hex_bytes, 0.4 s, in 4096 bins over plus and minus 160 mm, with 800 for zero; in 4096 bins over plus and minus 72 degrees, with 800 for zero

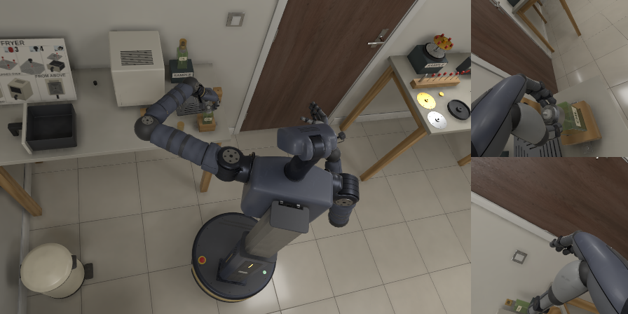R 556 1179 904, -82 -10 57, 56 11 82, 96, tips 15 -12 123, 21 106 124, 4 106 125, -13 107 122, -28 104 102. L 120 1352 986, 0 100 0, -91 0 -41, 32, tips 15 -23 124, 23 -69 125, 6 -71 126, -10 -42 56, -22 -42 51. Base. Camera 2351, 16 87 47, 98 -18 0

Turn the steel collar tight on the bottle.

8008008008008008000008008008008008008008008008008008008008008008007F57F580F7F87FFCB6D22800800800800800800800800800800800800800800800800800800
